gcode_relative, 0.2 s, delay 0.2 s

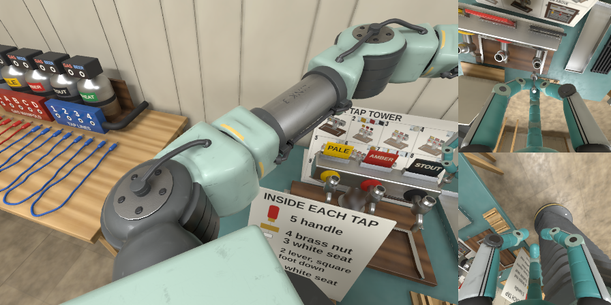R 396 -261 370, 0 0 -100, -99 14 0, 24, tips 0 -20 147, 17 10 147, -17 10 146. L 625 161 318, -1 -1 -100, 100 1 -1, 3, tips 0 9 147, 9 -5 146, -8 -4 147. Base. Head 67 44. Camera 60 73 668, 28 66 -70, 92 -40 -1

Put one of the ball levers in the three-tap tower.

T1 G91 G1 X-0.3 Y0.9 Z0.3 A0.0 B0.0 C0.0 S23.3
T2 G91 G1 X-0.1 Y0.4 Z0.0 A0.0 B0.0 C0.0 S0.0
T2 M100 (thumb) 0.0 0.9 0.5
T2 M100 (index) 2.3 -1.3 1.6
T2 M100 (middle) -1.5 -0.9 0.6
